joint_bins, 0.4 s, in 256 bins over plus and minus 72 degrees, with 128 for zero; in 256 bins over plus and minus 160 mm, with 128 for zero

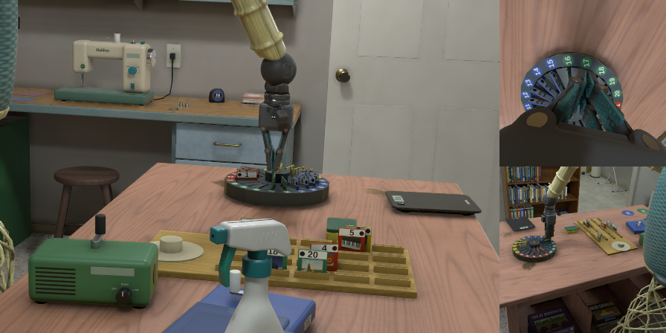R joints 116 -16 2 86 11 -30 127, 803 -45 867, 0 0 -100, -85 52 0, 2. Torso joints 760. Base. Camera -16 -1784 1271, 39 90 -21, 92 -39 4

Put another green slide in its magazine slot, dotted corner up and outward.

126 128 128 127 128 129 128 0 128 128 128 128
